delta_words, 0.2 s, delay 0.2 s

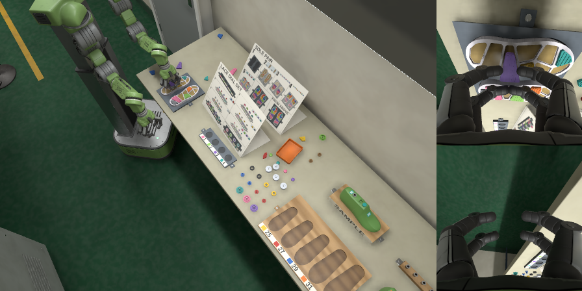R -475 1526 933, 15 98 -13, 63 0 77, 37, tips 18 -27 131, 18 26 131, -18 26 131, -18 -26 131. L -390 1544 1247, 12 98 -15, 79 -1 61, 20, tips 18 18 131, 18 -17 131, -18 -6 131, -18 6 131. Base. Camera 1593, -7 88 48, 100 8 0

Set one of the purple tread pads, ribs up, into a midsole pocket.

R away 1 tipaway 0 close 1t500500500i500499500m500500500r500500500 L left 1 down 9 near 2 tipaway 0 close 15t500497498i500505498m500504498r500496498
